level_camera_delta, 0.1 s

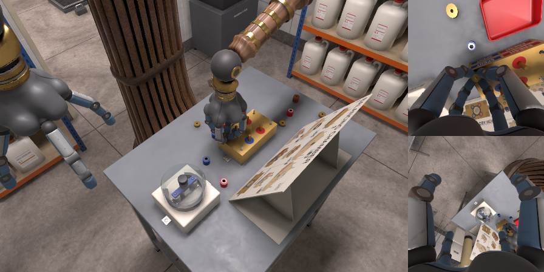R -309 444 339, 0 100 0, 72 0 69, 195, tips 0 -110 179, 109 0 179, 0 109 179, -109 0 179. L 38 737 603, 0 100 0, 40 0 92, 17, tips 0 17 178, 17 -2 178, -3 -19 178, -19 2 178. Base. Camera 816, -4 78 63, 100 5 0

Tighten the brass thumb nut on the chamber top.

R500500500t500500500i500500500m500500500 L500499499500509500485t498470478i458513465m513544463r544488462 B500500500
